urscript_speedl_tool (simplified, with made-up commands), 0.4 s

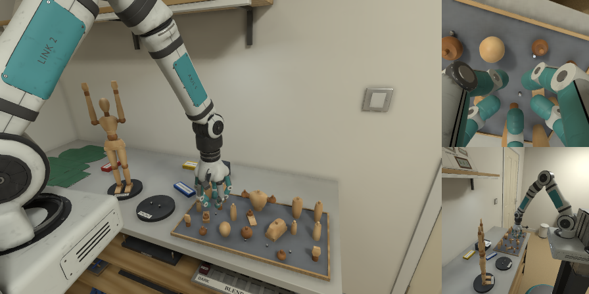R -44 461 619, 0 100 0, -50 0 87, 32, tips 0 -24 147, 22 -7 146, 14 19 147, -14 19 147, -23 -7 147. Camera 600, -2 41 91, 100 4 0

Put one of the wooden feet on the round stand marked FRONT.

speedl(in_tool([0.008, 0.055, 0.049, 0.00, 0.00, 0.67]), a=5)
rq_move(204)
set_thumb([0.000, 0.000, 0.000])
set_index([0.000, 0.000, 0.000])
set_middle([0.000, 0.000, 0.000])
set_ring([0.000, 0.000, 0.000])
set_little([0.000, 0.000, 0.000])
